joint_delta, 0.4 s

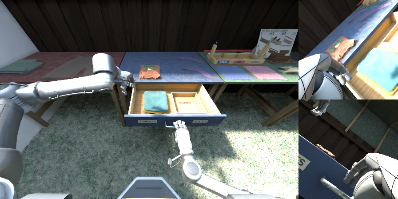R joints -3 43 -61 121 -74 -64 98, 447 -166 729, 77 0 -64, 64 0 77, 40, tips 14 22 134, 24 78 135, 6 79 135, -11 79 131. L joints 64 58 -59 130 50 -78 65, 605 123 917, 3 -1 -100, -94 34 -3, 59, tips 12 -13 134, 25 -88 135, 7 -89 135, -11 -89 132. Torso joints 602. Base. Head 0 45. Camera 135 0 1303, 71 0 -71, 0 -100 0

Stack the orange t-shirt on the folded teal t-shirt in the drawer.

R525519523606606472386503t500498500i500502500m500502500r500502500 L501500500500501500500499t500500500i500500500m500499500r500500500 B500500500 E499500
